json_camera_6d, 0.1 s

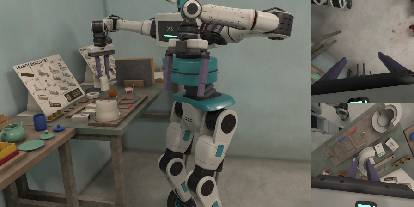R -268 -135 1643, 6 95 29, -84 21 -51, 30. L 93 -44 1044, -8 99 13, 74 15 -65, 128. Base. Camera 496, -6 -96 -29
{"right": {"position": [-0.268, -0.135, 1.643], "rotation": [0.546, 0.213, -0.810, -0.836, 0.207, -0.508], "gripper": 0.030}, "left": {"position": [0.093, -0.044, 1.044], "rotation": [0.666, -0.044, 0.745, 0.742, 0.147, -0.654], "gripper": 0.128}, "base": [0.000, 0.000, 0.000]}

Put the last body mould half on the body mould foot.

{"right": {"position": [-0.249, -0.120, 1.594], "rotation": [0.728, 0.151, -0.669, -0.683, 0.247, -0.687], "gripper": 0.000}, "left": {"position": [0.093, -0.044, 1.044], "rotation": [0.666, -0.044, 0.745, 0.742, 0.148, -0.654], "gripper": 0.128}, "base": [0.000, 0.000, 0.000]}
